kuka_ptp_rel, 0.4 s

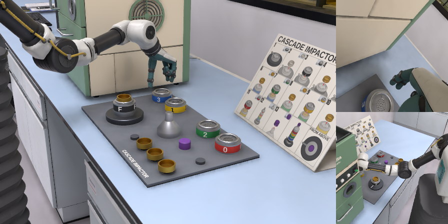R joints 38 3 61 -2 -62 7, 644 -267 83, -1 0 -100, 99 -13 -1, 86, tips 15 -4 125, 24 97 125, 6 97 125, -10 41 66, -22 39 59. Torso joints 417. Base. Camera -551 -1095 581, 77 51 -39, 56 -83 0

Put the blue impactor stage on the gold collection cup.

PTP_REL {A1 1.49, A2 -0.08, A3 -5.14, A4 -0.20, A5 3.66, A6 0.18}
